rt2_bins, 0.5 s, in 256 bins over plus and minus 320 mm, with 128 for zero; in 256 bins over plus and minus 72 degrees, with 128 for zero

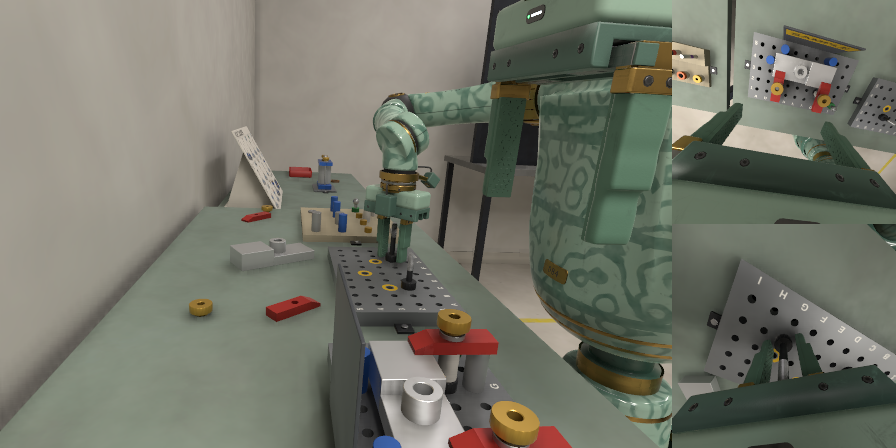R 391 -129 24, 0 1 -100, -68 73 1, 32. L 420 343 224, -1 -1 -100, 0 -100 1, 110. Base. Camera 582 597 269, -11 -96 -25, -99 10 6

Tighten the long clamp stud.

0 128 128 128 127 128 203 181 128 128 128 128 128 128 0 128 128 128
